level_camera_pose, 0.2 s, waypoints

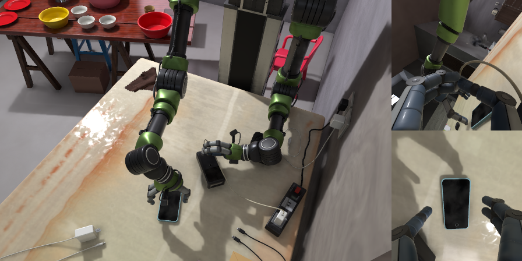R -82 903 417, -5 100 -6, -100 -5 1, 93, tips 0 -56 145, 12 55 147, -12 55 146. L 34 821 571, -96 -26 -4, -26 90 34, 0, tips 0 10 129, 12 -3 131, -12 -10 131. Base. Camera 1752, 1 78 62, 100 -1 0
R479726354495600494400495501093t500500500i500500500m500500500 L508705393404474496474590534000t500500500i500500500m500500500 B500500500

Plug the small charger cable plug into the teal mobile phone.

R480727357500600500400500509093m500500501 L509705393404474496474590534000t500496498i500504497m500504498
